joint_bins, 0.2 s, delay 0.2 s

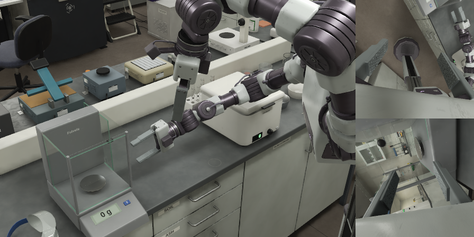R joints 34 43 -54 86 -6 4 -38, 666 -153 153, 75 63 -23, -18 -14 -97, 70. L joints 160 30 -129 94 -74 55 -35, 469 209 575, 17 -18 -97, -7 -98 17, 104. Torso joints 899. Camera 386 1069 1055, 9 -85 -52, -99 -10 -1

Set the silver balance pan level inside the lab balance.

128 128 128 128 128 128 128 171 128 128 128 128 128 128 128 255 128
